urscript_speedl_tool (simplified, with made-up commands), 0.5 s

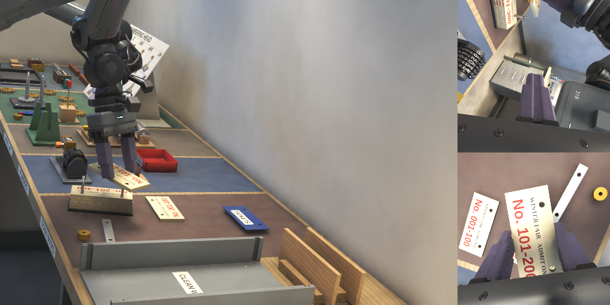R -157 469 1373, 28 94 -18, -61 3 -79, 55. L -259 391 1616, -18 34 -92, -7 -94 -34, 0. Base. Camera 577, 4 28 96, 99 -15 0

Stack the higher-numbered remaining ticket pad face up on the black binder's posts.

right: speedl(in_tool([-0.100, -0.023, -0.016, 0.34, 0.01, -0.64]), a=5)
right: rq_move(133)
left: speedl(in_tool([0.000, 0.000, 0.000, 0.00, 0.00, 0.00]), a=5)
left: rq_move(255)
set_base([0.000, 0.000, 0.000])
